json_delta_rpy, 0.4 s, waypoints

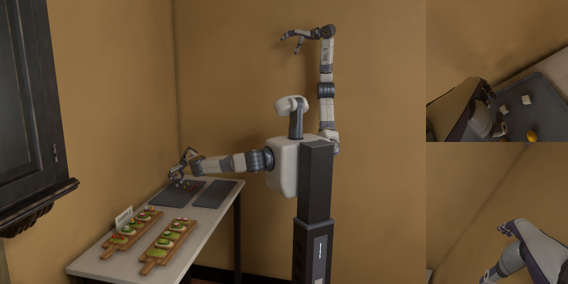R 376 -179 867, 58 37 -72, 63 36 69, 96, tips 15 -12 123, 21 106 124, 4 106 125, -13 107 122, -28 104 102. L 735 411 38, 0 0 -100, -56 -83 0, 16, tips 17 -25 107, 17 -68 108, 6 -43 74, -10 -41 66, -22 -39 60. Base. Camera -1402 1080 871, 89 -39 -25, -41 -91 -2

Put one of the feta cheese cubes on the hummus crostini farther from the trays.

{"right": {"position": {"x": 0.3, "y": -0.3, "z": -0.3}}, "left": {"position": {"x": -3.7, "y": 0.9, "z": -31.3}, "rotation": {"roll": 0.0, "pitch": 0.1, "yaw": -0.8}, "grip": 0.17, "thumb": {"thumb_x": 0.1, "thumb_y": -0.2, "thumb_z": -0.1}, "index": {"index_x": 0.0, "index_y": -0.1, "index_z": 0.1}, "middle": {"middle_x": 0.3, "middle_y": -0.1, "middle_z": -0.7}, "ring": {"ring_x": 0.0, "ring_y": 0.0, "ring_z": 0.1}, "little": {"little_x": 0.3, "little_y": -0.1, "little_z": -0.6}}, "base": {"forward": 0.1, "left": 0.0, "turn_left": 0.0}}
